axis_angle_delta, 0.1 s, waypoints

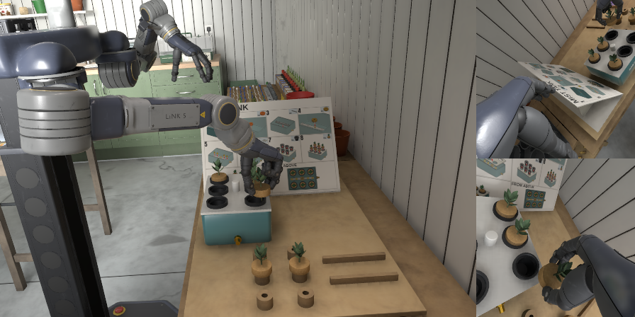R 498 -193 168, 1 0 -100, 78 63 0, 37, tips 15 21 124, 23 73 125, 7 73 125, -10 42 56, -22 42 51. L 300 226 360, 0 0 -100, -92 40 0, 96, tips 15 12 123, 21 -106 124, 4 -106 125, -13 -107 122, -28 -104 102. Base. Camera 477 -1002 560, -3 93 -37, 100 1 -6

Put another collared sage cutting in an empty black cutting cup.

right position: -3.4 3.4 0.6; rotation: 0.18 0.18 0.97 2.1; gripper: 2.2; thumb: 0.1 1.0 -0.2; index: -0.1 -0.5 -0.1; middle: 0.0 -0.5 -0.1; ring: 0.0 0.0 0.0; little: 0.1 -0.1 0.1
left position: 0.0 0.0 0.0; rotation: 0.62 -0.78 -0.03 0.3
base: 0.0 0.0 0.0
